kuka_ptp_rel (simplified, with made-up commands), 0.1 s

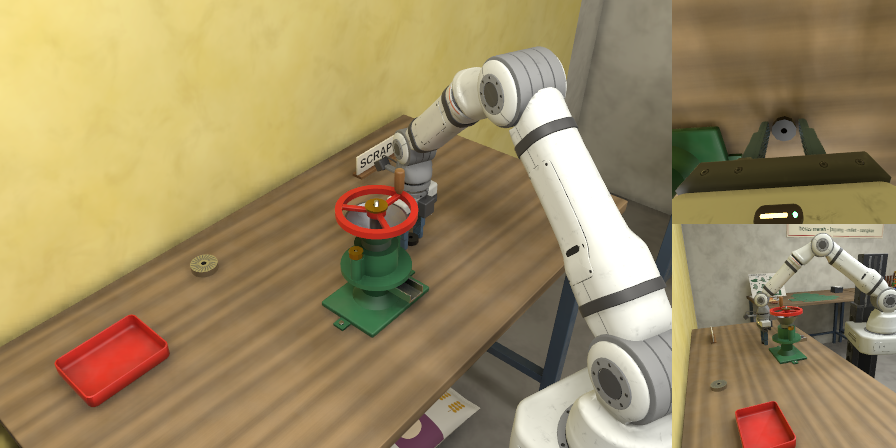R joints 94 47 89 0 44 -24, 16 -598 833, 1 1 -100, -94 -34 -1, 41. Torso joints 481. Base. Camera 644 321 1709, -35 -72 -60, -88 46 -3

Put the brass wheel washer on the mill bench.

PTP_REL {A1 0.01, A2 -0.23, A3 0.14, A4 0.01, A5 0.07, A6 -0.02}
GRIP(47.4)
